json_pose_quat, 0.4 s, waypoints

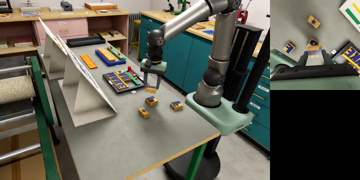R 425 -54 98, 0 0 -100, 68 -73 0, 50. Base. Camera 891 556 556, -44 -72 -54, -87 50 5
{"arm": {"position": [0.425, -0.054, 0.098], "rotation": [0.002, -0.931, -0.364, -0.001], "gripper": 0.050}, "base": [0.000, 0.000, 0.000]}

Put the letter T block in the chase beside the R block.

{"arm": {"position": [0.439, -0.166, 0.097], "rotation": [0.001, -0.798, -0.603, -0.001], "gripper": 0.040}}
